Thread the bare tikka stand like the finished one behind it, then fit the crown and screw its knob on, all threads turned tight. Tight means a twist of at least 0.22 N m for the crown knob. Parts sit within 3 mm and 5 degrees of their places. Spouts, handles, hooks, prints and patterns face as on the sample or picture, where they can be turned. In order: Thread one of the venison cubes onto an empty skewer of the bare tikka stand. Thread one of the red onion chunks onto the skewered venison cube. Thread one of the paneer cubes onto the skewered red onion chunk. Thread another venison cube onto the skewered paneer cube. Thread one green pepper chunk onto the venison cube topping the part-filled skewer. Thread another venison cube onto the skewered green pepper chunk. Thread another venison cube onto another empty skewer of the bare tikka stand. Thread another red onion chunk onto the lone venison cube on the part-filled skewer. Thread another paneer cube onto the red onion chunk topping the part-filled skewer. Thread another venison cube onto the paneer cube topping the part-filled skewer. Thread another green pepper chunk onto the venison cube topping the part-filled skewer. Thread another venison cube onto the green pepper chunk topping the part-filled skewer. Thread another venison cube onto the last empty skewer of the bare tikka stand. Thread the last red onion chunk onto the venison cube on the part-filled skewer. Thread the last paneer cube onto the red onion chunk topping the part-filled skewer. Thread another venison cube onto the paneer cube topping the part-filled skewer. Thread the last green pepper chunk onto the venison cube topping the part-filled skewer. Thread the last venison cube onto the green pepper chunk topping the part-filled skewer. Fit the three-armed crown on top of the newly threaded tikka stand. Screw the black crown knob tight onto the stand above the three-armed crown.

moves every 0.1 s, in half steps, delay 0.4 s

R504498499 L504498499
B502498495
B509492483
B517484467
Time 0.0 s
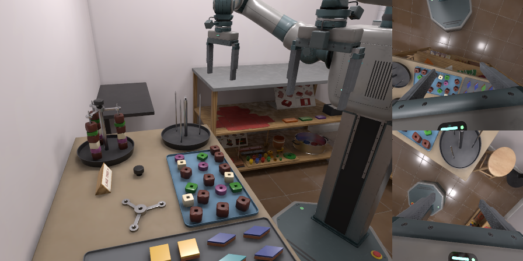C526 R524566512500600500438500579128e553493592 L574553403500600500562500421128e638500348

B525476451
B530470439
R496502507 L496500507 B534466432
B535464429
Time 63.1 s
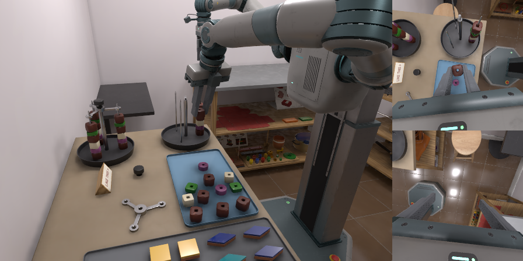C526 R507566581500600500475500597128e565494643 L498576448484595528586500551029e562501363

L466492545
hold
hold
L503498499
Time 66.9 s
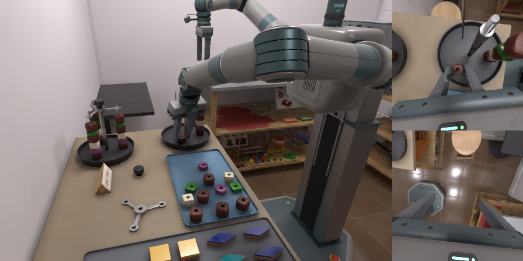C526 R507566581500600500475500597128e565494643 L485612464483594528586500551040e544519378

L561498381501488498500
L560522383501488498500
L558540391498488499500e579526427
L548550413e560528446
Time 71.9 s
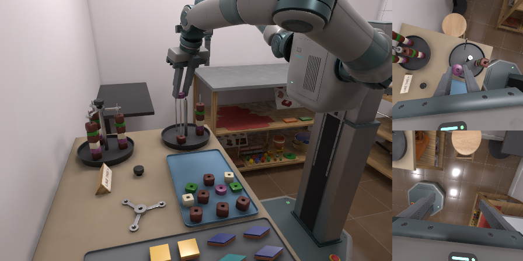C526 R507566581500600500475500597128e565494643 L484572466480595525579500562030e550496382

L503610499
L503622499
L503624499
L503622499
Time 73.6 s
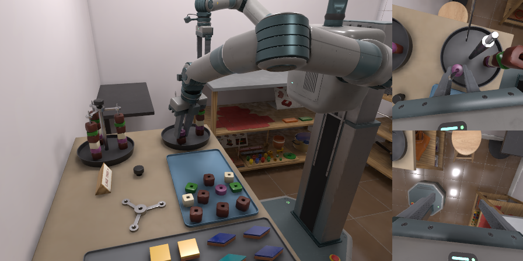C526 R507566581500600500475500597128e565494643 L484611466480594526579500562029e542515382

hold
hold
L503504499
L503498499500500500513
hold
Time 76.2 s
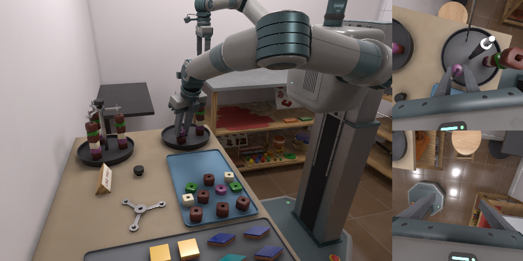C526 R507566581500600500475500597128e566494643 L484609466480595526579500562029e542514382

L503526497
L503526497
L503526497
L503498499500500500500
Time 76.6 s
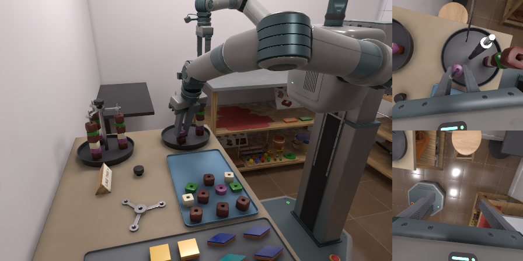C526 R507566581500600500475500597128e565494643 L484610466479594526579500562029e542515382

hold
hold
hold
hold
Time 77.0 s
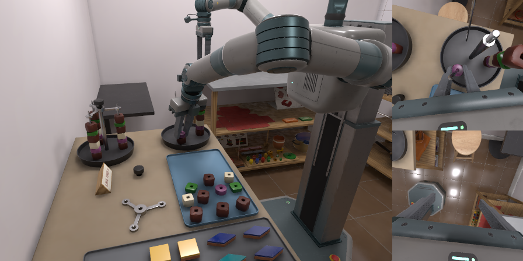C526 R507566581500600500475500597128e565494643 L484612466479594526579500562029e542517382

hold
L503498499
hold
hold
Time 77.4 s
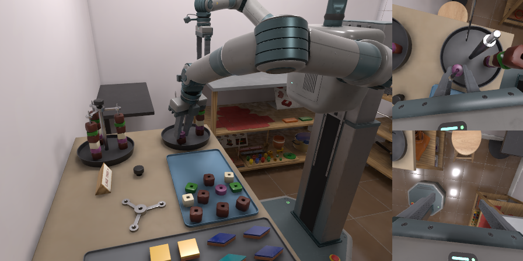C526 R507566581500600500475500597128e565494643 L484612466480594526579500562029e542516382

hold
L503498499500500500513
hold
hold
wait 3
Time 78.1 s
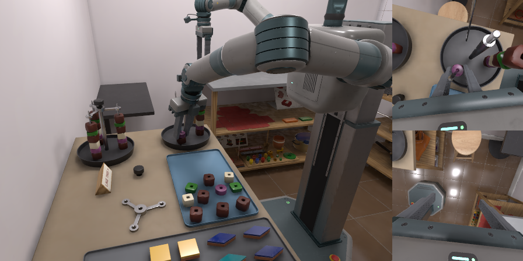C526 R507566581500600500475500597128e565494643 L484612466480594526579500562042e542516382

hold
L509476492
L516452482
L532428460500504500500
L548424438500510500495
L562432417500522500500
L571450401500532500500e581492409
L577472391499540497500e587508405
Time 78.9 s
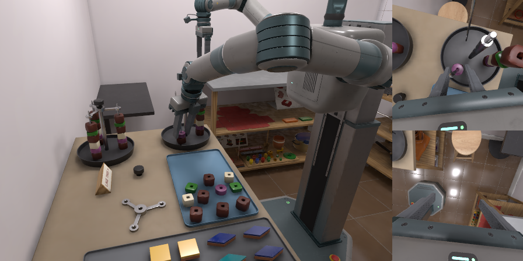C526 R507566581500600500475500597128e565494643 L485608464480594526579500562042e545513379

L578488387499544497500e588522407
L578504387499544497500e589534410
L580518388500544500500e589542418
L581532390500544500500e589546424
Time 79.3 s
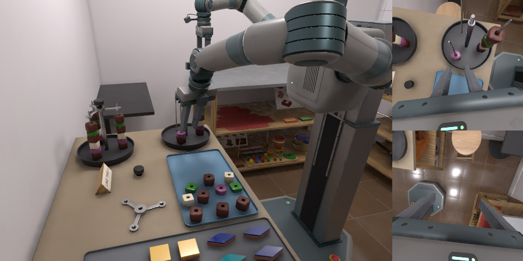C526 R507566580500600500475500597128e566494643 L495597451483594528586501551037e558510364

L582542393500544500500e586548434
L583550397499544497500
L581554403499542497500
L569554420499532497500
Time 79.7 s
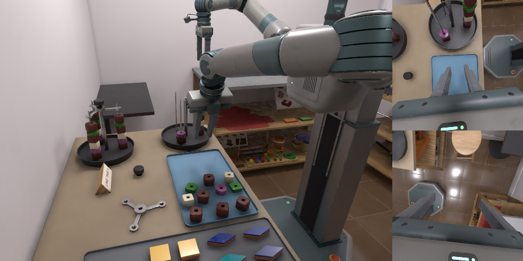C526 R507566581500600500475500597128e566494643 L507598432490595531596500529037e573516349

L553548442500520500500
L533534465
hold
hold
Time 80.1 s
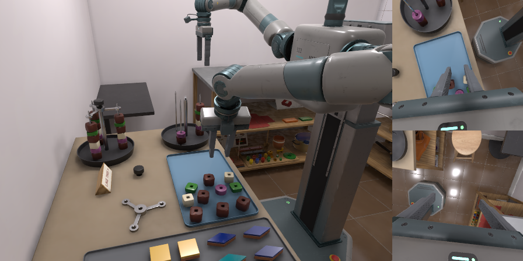C526 R507566580500600500475500597128e565494643 L520606416498595532600500505037e586524340

hold
hold
hold
L502500501
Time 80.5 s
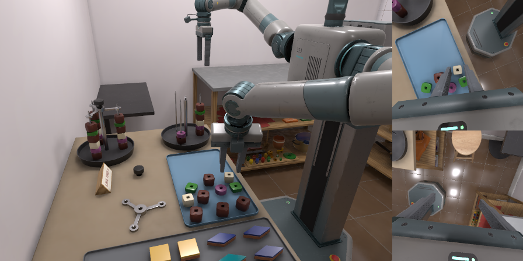C526 R507566580500600500475500597128e565494643 L525612409500595533600500499037e591527338

L500504500
L500510500
L500512500
L502514501
L502514501
L502514501
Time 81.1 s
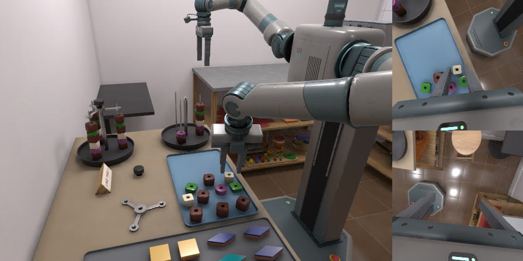C526 R507566580500600500475500597128e565494643 L525612409500595532600500499037e590527338

L502512501
L502512501
L502512501
L503512499
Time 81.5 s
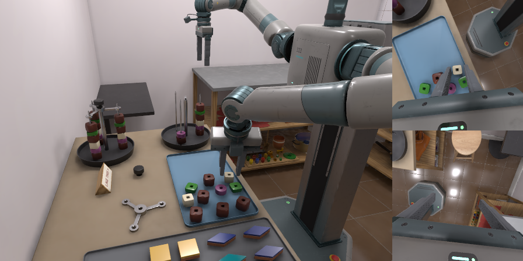C526 R507566580500600500475500597128e565494643 L525615410501595532600500499037e590529338

hold
hold
hold
L502498501500500500487
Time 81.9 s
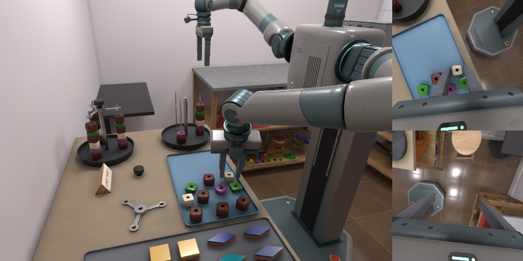C526 R507566580500600500475500597128e565494643 L525617410500595532600500499037e589530338

hold
hold
hold
hold
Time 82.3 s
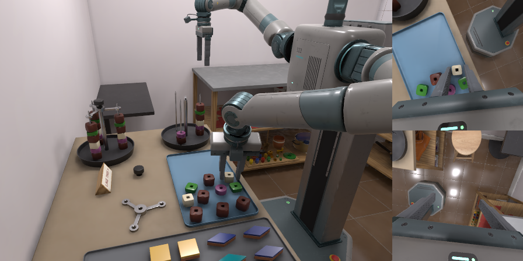C526 R507566580500600500475500597128e565494643 L525618409500595532600500499036e590530338

hold
L502476501e499484502
L499452504e499472504
L484428524
L467416548
L451412570
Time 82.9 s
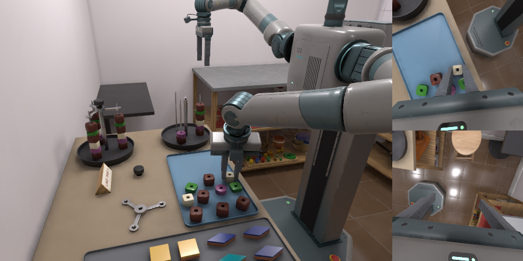C526 R507566580500600500475500597128e565494643 L525617410501595532600500499026e589530338

L441414581
L438416585500498500500e418450557
L440414585e420446562
L442412586e425442566
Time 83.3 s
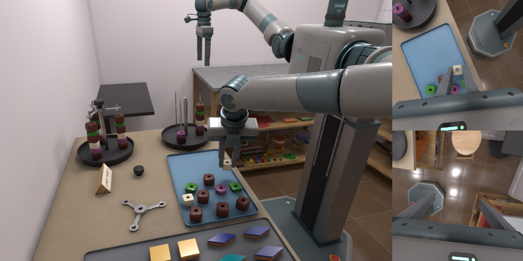C526 R507566580500600500475500597128e565494643 L520605416500595532600500499026e585523341

L442410584e429448567
L442410584500498500500
L442414586
L438422589
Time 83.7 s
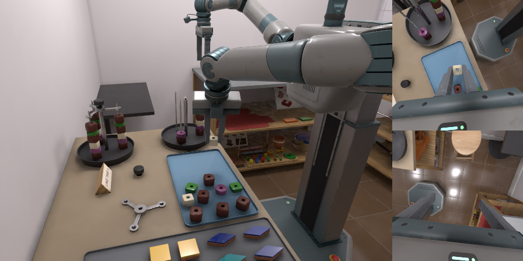C526 R507566580500600500475500597128e565494643 L510591430501595532600500499026e572514351

L435432594
L432446597e428470596
L431458599501498503500
L437472587
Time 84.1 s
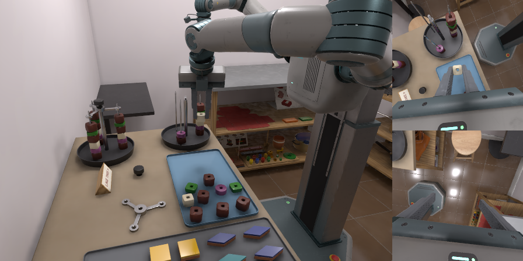C526 R507566581500600500475500597128e565494643 L500577444501595532600499500026e561506363

L451484570
L471494543
L487498521
hold
